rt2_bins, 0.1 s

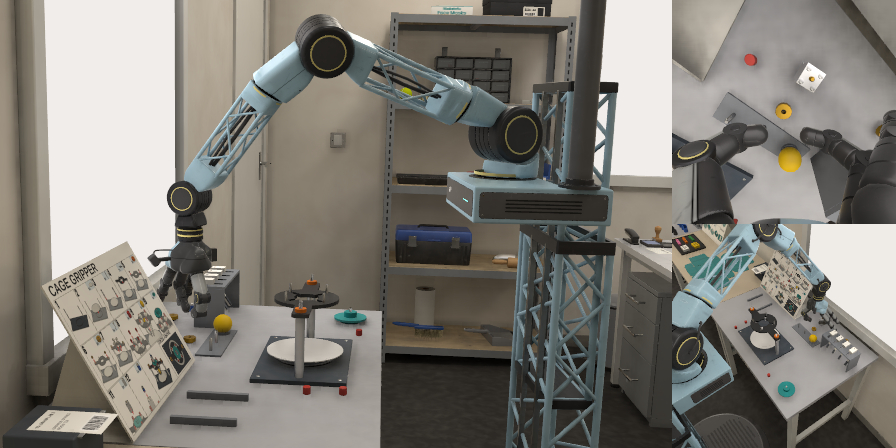R 801 79 72, -1 0 -100, 52 -86 0, 39, tips 0 -32 157, 30 125 157, 0 30 160, -30 121 160. Base. Camera 516 1873 574, -3 -99 -15, -100 2 3

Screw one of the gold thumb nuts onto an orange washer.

0 128 128 125 128 128 128 190 128 128 128 128 128 128 128 128 128 128 128 128 128 128 128
